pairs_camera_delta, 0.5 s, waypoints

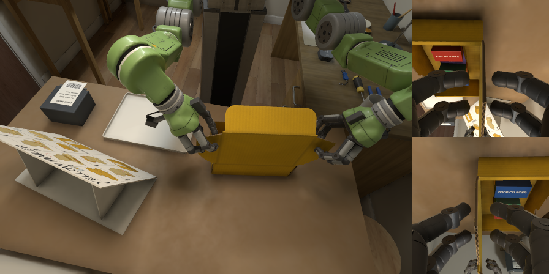R 4 9 548, 48 52 71, 1 -81 59, 22, tips 19 -18 147, 18 19 147, -18 19 146, -18 -19 147. L 291 28 572, -58 48 66, 0 81 -59, 22, tips 19 19 131, 18 -19 130, -18 -19 131, -18 19 131. Base. Camera 642, 6 -56 -82

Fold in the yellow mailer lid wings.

R: position x=-1 y=+0 z=+0 rotation rx=-0.1 ry=+0.0 rz=+0.0 grip=-17 thumb thumb_x=+0 thumb_y=+10 thumb_z=+0 index index_x=+0 index_y=-9 index_z=+0 middle middle_x=+0 middle_y=-9 middle_z=+0 ring ring_x=+0 ring_y=+9 ring_z=+0 | L: position x=+0 y=+0 z=+0 rotation rx=+0.0 ry=-0.1 rz=+0.0 grip=-14 thumb thumb_x=+0 thumb_y=-6 thumb_z=+0 index index_x=+0 index_y=+9 index_z=+0 middle middle_x=+0 middle_y=+9 middle_z=+0 ring ring_x=+0 ring_y=-10 ring_z=+0 | base forward=+0 left=+0 turn_left=+0.0
